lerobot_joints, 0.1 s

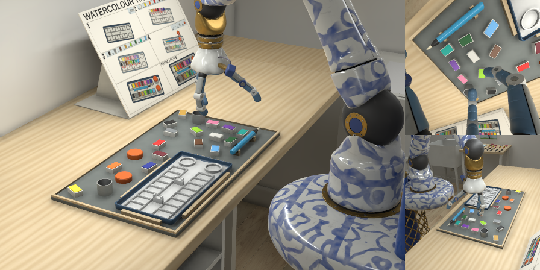R joints 20 28 -6 98 3 55 -53, 489 -194 89, -1 0 -100, 90 44 -1, 101, tips 0 -112 126, 28 16 147, -28 16 147. Torso joints 527. Base. Camera -178 1164 716, 41 -81 -42, -89 -45 0
{"j1.pos": 19.7, "j2.pos": 27.7, "j3.pos": -5.8, "j4.pos": 97.8, "j5.pos": 2.7, "j6.pos": 55.2, "j7.pos": -52.7, "grip.pos": 71, "thumb_x.pos": 0.0, "thumb_y.pos": -111.7, "thumb_z.pos": 126.1, "index_x.pos": 27.9, "index_y.pos": 15.9, "index_z.pos": 146.8, "middle_x.pos": -27.8, "middle_y.pos": 15.9, "middle_z.pos": 146.8, "t1.pos": 526.8, "forward.pos": 0.0, "left.pos": 0.0, "turn_left.pos": 0.0}

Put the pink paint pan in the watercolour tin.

{"j1.pos": 20.8, "j2.pos": 32.1, "j3.pos": -8.4, "j4.pos": 95.4, "j5.pos": 5.3, "j6.pos": 52.8, "j7.pos": -45.0, "grip.pos": 71, "thumb_x.pos": 0.0, "thumb_y.pos": -112.0, "thumb_z.pos": 126.0, "index_x.pos": 27.9, "index_y.pos": 15.9, "index_z.pos": 146.7, "middle_x.pos": -27.9, "middle_y.pos": 15.9, "middle_z.pos": 146.7, "t1.pos": 526.9, "forward.pos": 0.2, "left.pos": 0.1, "turn_left.pos": 0.0}
